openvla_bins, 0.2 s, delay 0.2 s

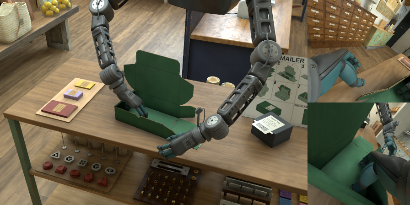R -83 60 1530, 1 81 58, 88 27 -40, 82, tips 20 -2 126, 21 94 128, 5 97 125, -12 102 122. L 44 162 1336, -58 15 80, 63 -54 56, 42, tips 15 -19 125, 21 -75 125, 4 -75 125, -12 -76 122. Base. Camera 1776, 1 -82 -57

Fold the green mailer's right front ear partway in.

128 128 128 128 128 128 255 126 127 127 128 129 128 128 130 128 128 128 128 128 128 128 128 128 128 111 128 128 128 128 128 128 128 128 128 128 128 128 128 128 128
